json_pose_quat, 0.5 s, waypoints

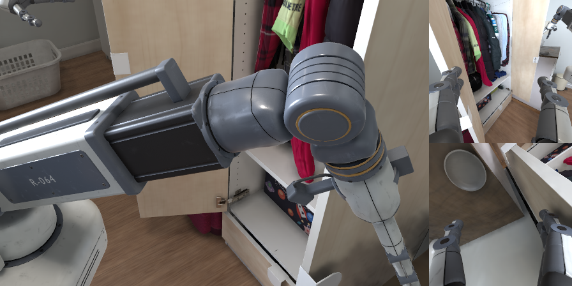R 31 -730 1233, 22 -46 -86, 97 23 13, 126, tips 0 -75 146, 12 74 147, -12 74 147. L 619 13 1209, -12 -99 -7, -99 13 -10, 126, tips 0 75 145, 12 -74 147, -12 -74 147. Camera -329 -581 1640, 75 14 -65, 18 -98 0
{"right": {"position": [0.031, -0.730, 1.233], "rotation": [0.240, 0.612, 0.746, -0.109], "gripper": 0.126, "thumb": [0.000, -0.075, 0.146], "index": [0.012, 0.074, 0.147], "middle": [-0.012, 0.074, 0.147]}, "left": {"position": [0.619, 0.013, 1.209], "rotation": [0.489, 0.457, -0.572, 0.475], "gripper": 0.126, "thumb": [0.000, 0.075, 0.145], "index": [0.012, -0.074, 0.147], "middle": [-0.012, -0.074, 0.147]}}

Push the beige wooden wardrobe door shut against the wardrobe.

{"right": {"position": [0.102, -0.670, 1.231], "rotation": [0.236, 0.649, 0.715, -0.106], "index": [0.012, 0.075, 0.146]}}
